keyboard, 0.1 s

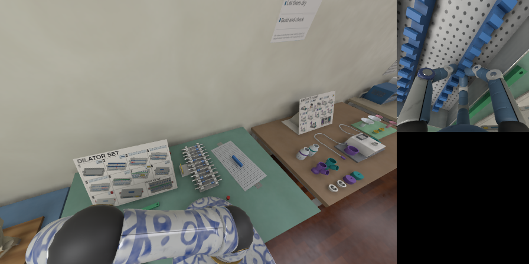R -409 745 41, -2 100 -4, -36 3 93, 12, tips 0 -20 146, 9 7 143, -8 7 143. Base. Camera 769, 0 70 72, 100 0 0

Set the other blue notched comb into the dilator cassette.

> x12 thumb 0 -9 5 index 2 3 1 middle -2 3 2
